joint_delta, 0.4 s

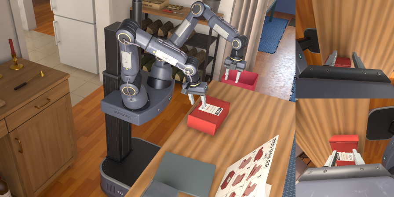R joints -19 9 -11 110 -8 51 -78, 427 -160 176, 20 24 -95, -98 4 -20, 50. L joints -3 28 9 86 -25 73 -71, 496 190 162, -1 0 -100, 100 -3 -1, 50. Torso joints 493. Base. Camera 783 -1352 990, -39 74 -55, 87 49 3

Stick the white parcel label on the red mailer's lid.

R510433485534436505493501 L500501500499500500500500 B500500500
